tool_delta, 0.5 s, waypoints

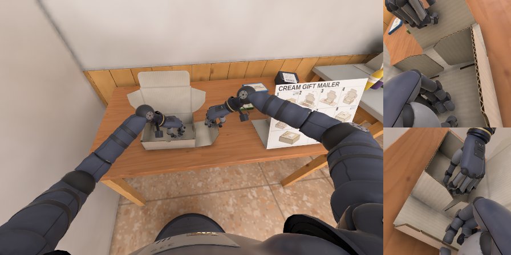R 102 530 436, -5 100 1, -100 -5 5, 0, tips 17 31 108, 21 45 103, 6 44 69, -10 40 61, -21 40 56. L -78 574 418, 2 100 1, -90 3 -44, 9, tips 16 -38 121, 21 -60 123, 4 -65 123, -12 -68 121, -28 -70 109. Base. Head -7 51. Camera 1369, 0 77 63, 100 0 0

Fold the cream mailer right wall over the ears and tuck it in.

R501515469503501500500t503521485i505481484m500500494r500501496l500501496 L498507523497501500515t499510503i500494502m499498501l500500500
